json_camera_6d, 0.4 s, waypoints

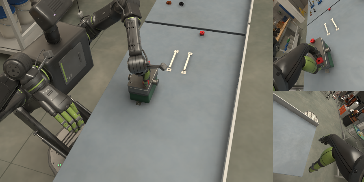R -228 86 967, 7 69 72, 88 31 -37, 96, tips 15 -12 123, 21 106 124, 4 106 125, -13 107 122, -28 104 102. L 43 -44 1366, 7 69 72, -11 73 -68, 21, tips 18 -29 124, 24 -64 125, 5 -66 125, -10 -43 55, -22 -42 51. Base. Camera 1092, -7 -69 -72
{"right": {"position": [-0.228, 0.086, 0.967], "rotation": [0.479, -0.653, 0.587, 0.875, 0.305, -0.375], "gripper": 0.096, "thumb": [0.015, -0.012, 0.123], "index": [0.021, 0.106, 0.124], "middle": [0.004, 0.106, 0.125], "ring": [-0.013, 0.107, 0.122], "little": [-0.028, 0.104, 0.102]}, "left": {"position": [0.043, -0.044, 1.366], "rotation": [0.991, 0.032, -0.130, -0.112, 0.726, -0.679], "gripper": 0.021, "thumb": [0.018, -0.029, 0.124], "index": [0.024, -0.064, 0.125], "middle": [0.005, -0.066, 0.125], "ring": [-0.010, -0.043, 0.055], "little": [-0.022, -0.042, 0.051]}, "base": [0.000, 0.000, 0.000]}

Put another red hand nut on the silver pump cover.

{"right": {"position": [-0.228, 0.086, 0.966], "rotation": [0.479, -0.652, 0.588, 0.875, 0.305, -0.375], "gripper": 0.096, "thumb": [0.015, -0.012, 0.123], "index": [0.021, 0.106, 0.124], "middle": [0.004, 0.106, 0.125], "ring": [-0.013, 0.107, 0.122], "little": [-0.028, 0.104, 0.102]}, "left": {"position": [0.042, -0.043, 1.367], "rotation": [0.720, 0.467, -0.514, -0.691, 0.559, -0.458], "gripper": 0.006, "thumb": [0.018, -0.060, 0.111], "index": [0.022, -0.049, 0.119], "middle": [0.005, -0.050, 0.118], "ring": [-0.010, -0.043, 0.055], "little": [-0.022, -0.042, 0.051]}, "base": [0.000, 0.000, 0.000]}
